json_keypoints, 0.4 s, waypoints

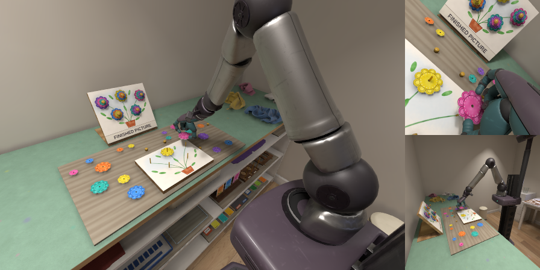R 591 58 81, 0 0 -100, 92 39 0, 29, tips 16 17 108, 16 78 108, 6 45 63, -10 43 57, -22 41 52. Base. Camera -3 366 542, 69 -47 -56, -51 -86 9
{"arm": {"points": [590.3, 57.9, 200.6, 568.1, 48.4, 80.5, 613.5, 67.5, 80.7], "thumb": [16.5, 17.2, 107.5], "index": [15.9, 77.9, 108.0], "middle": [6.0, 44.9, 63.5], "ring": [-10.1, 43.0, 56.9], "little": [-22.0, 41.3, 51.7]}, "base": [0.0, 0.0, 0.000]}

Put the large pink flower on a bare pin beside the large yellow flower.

{"arm": {"points": [585.4, 52.0, 191.6, 569.7, 45.0, 71.6, 601.2, 58.8, 71.6], "thumb": [16.2, 27.8, 104.5], "index": [17.9, 65.6, 103.9], "middle": [6.0, 44.9, 63.4], "ring": [-10.1, 42.7, 57.5], "little": [-21.7, 41.3, 51.7]}, "base": [-0.1, -0.2, 0.000]}
